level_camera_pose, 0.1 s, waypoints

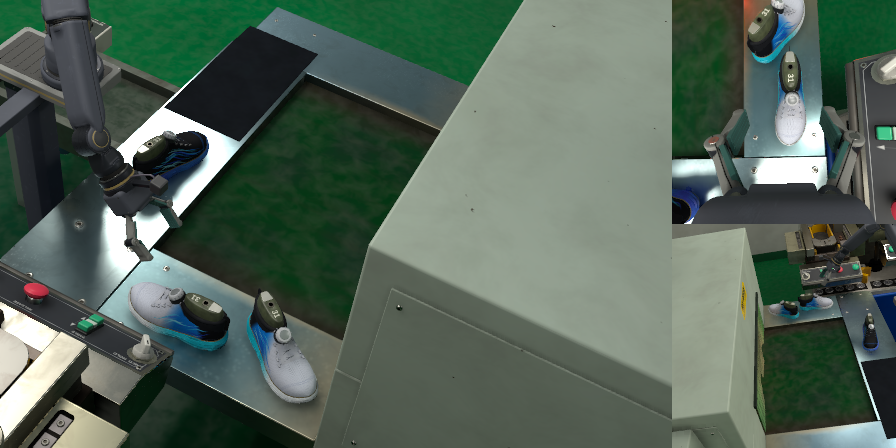R -138 1242 1060, 56 79 -26, -43 1 -90, 84. Camera 1474, 11 73 67, 99 -15 0
R465811515556579474457501410084

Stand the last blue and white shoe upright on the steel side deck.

R465809516556579474457501410084
